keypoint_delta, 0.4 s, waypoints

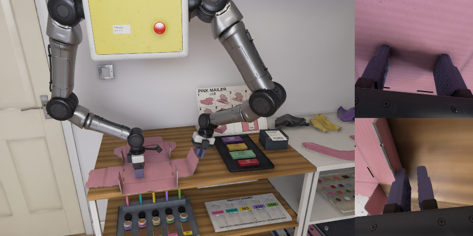R 82 611 1057, -27 96 -4, 95 27 16, 13. L -199 662 1009, 0 100 0, 16 0 -99, 63. Base. Camera 677, -1 37 93, 100 3 0

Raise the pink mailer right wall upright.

R431501489545517507557503509 L499507501500500495499500504 B500500500
